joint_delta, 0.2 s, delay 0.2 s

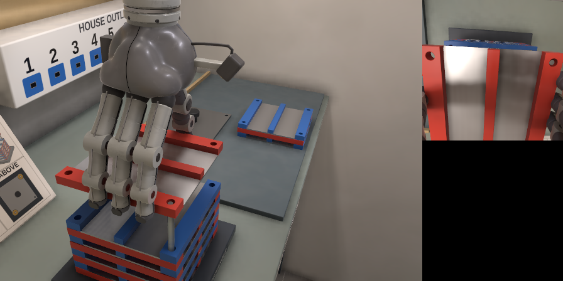R joints 19 36 60 99 -53 76 -76, 547 239 195, -1 3 -100, -25 97 3, 152, tips 0 -94 175, 30 85 178, 0 85 178, -30 85 178. Torso joints 764. Base. Camera 270 530 462, 47 -72 -51, -82 -57 4

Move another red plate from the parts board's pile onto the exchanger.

R487524478523489451535488t500540510i500475505m500479505r500477505 B500500500
